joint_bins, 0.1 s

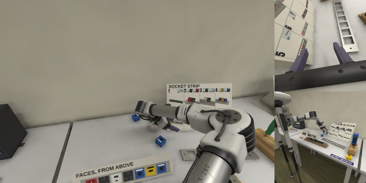R joints 64 105 -112 102 -119 102 132, 705 -326 119, -7 -80 -59, -100 8 1, 68. Torso joints 683. Base. Camera 257 -19 647, 83 -18 -53, -21 -98 0

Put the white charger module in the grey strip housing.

116 129 123 120 134 126 133 157 128 128 128 128
